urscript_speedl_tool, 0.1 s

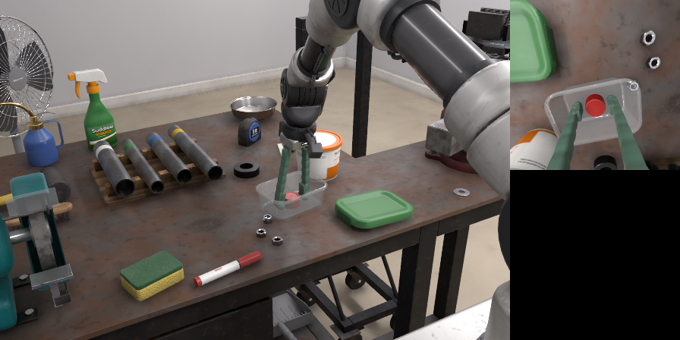R 59 569 1016, -8 99 12, -83 0 -56, 50. Camera 593, -2 44 90, 100 4 0

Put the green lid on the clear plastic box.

speedl(in_tool([-0.021, 0.001, -0.142, -0.04, -0.04, 0.09]), a=5)
rq_move(122)
